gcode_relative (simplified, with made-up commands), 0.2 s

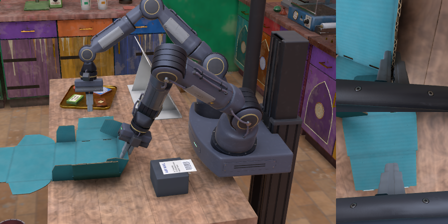R 561 -219 118, 1 22 -98, 100 -1 0, 0. L 443 61 52, 41 -8 -91, -91 -3 -41, 3. Base. Camera 525 1492 923, -15 -89 -44, -99 15 2

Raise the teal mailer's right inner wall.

T1 G91 G1 X-26.8 Y-39.5 Z-20.7
T2 G91 G1 X0.0 Y0.0 Z0.0 A0.0 B0.0 C0.0 S0.0
